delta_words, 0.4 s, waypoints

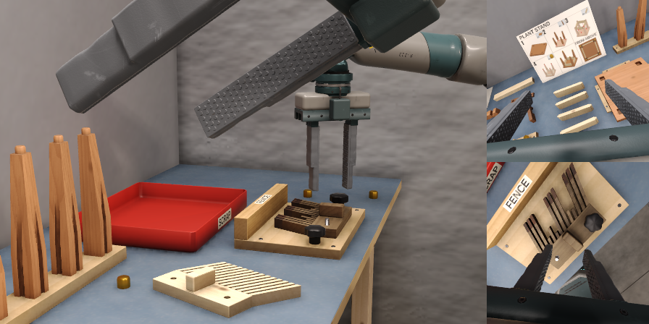R 160 292 1218, 0 100 -1, 97 0 25, 54. L -49 46 402, -80 55 25, 44 24 86, 128. Base. Camera 397, 0 20 98, 100 0 0

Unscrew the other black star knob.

R right 18 down 1 away 45 cw 55 L tipaway 0 B500500500
